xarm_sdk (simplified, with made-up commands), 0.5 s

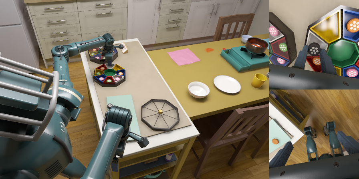R 352 21 254, 0 0 -100, 0 -100 0, 110. L 102 765 77, -4 20 -98, 23 -95 -20, 30. Base. Camera 438 -337 937, -10 71 -70, 98 18 5
right.set_servo_cartesian([351.9, 21.2, 253.9, -180.0, 0.0, 0.0])
right.set_gripper_position(850)
left.set_servo_cartesian([102.0, 765.0, 76.6, -168.2, -0.3, 13.8])
left.set_gripper_position(233)
base.move(0.0, 0.0, 0.0)

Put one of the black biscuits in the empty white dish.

right.set_servo_cartesian([351.8, 21.2, 253.8, -180.0, 0.0, -0.1])
left.set_servo_cartesian([102.1, 766.8, 60.8, -168.2, -0.3, 13.8])
left.set_gripper_position(225)
base.move(-0.2, 0.2, 0.0)
